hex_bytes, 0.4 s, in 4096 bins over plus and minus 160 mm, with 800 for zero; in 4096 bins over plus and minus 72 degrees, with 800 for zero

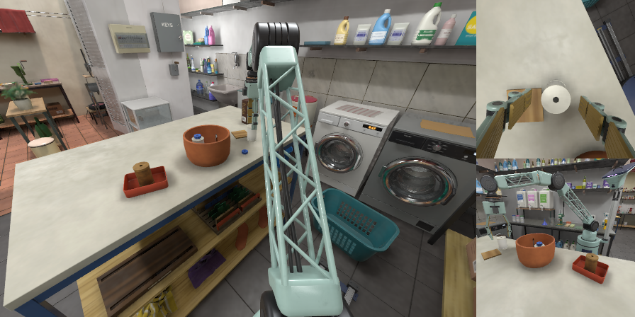R 87 413 1065, 0 100 0, 16 0 -99, 100. Camera 527, 0 53 85, 100 0 0

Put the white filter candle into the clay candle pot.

7FF8008CE8008008006E6
